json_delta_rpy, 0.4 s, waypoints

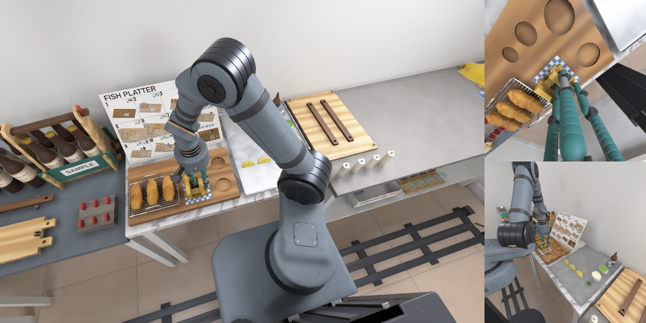R 420 192 85, 0 -1 -100, 1 -100 1, 35. Base. Camera 8 150 802, 53 -15 -84, -27 -96 0

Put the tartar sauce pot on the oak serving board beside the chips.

{"arm": {"position": {"x": 0.1, "y": 0.0, "z": 10.5}, "rotation": {"roll": 0.1, "pitch": -0.1, "yaw": 0.0}}}
